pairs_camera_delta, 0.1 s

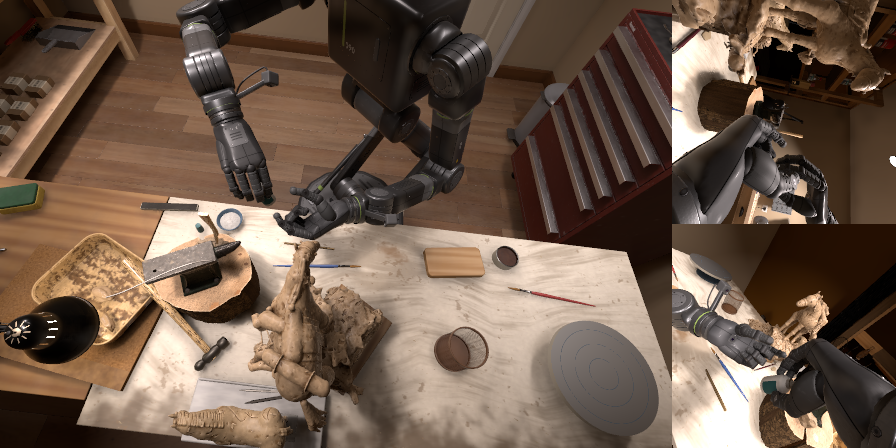R -150 -71 654, 7 67 73, 43 64 -63, 23, tips 15 26 124, 21 64 125, 4 63 125, -12 58 122, -28 60 109. L -95 -37 635, -72 -45 -53, 55 -84 -2, 27, tips 15 -18 124, 15 -76 125, 6 -43 75, -10 -40 67, -22 -39 59. Camera 785, 6 -47 -88

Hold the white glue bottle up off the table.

R: position x=+7 y=-2 z=-44 rotation rx=-1.5 ry=+6.2 rz=-2.9 grip=-15 thumb thumb_x=+1 thumb_y=+12 thumb_z=-3 index index_x=-1 index_y=-8 index_z=-2 middle middle_x=+0 middle_y=-3 middle_z=-1 ring ring_x=+0 ring_y=+0 ring_z=+0 little little_x=+0 little_y=+1 little_z=+0 | L: position x=+0 y=+0 z=+0 thumb thumb_x=+0 thumb_y=+0 thumb_z=+0 index index_x=+0 index_y=+0 index_z=+0 middle middle_x=+0 middle_y=+0 middle_z=+0 ring ring_x=+0 ring_y=+0 ring_z=+0 little little_x=+0 little_y=+0 little_z=+0
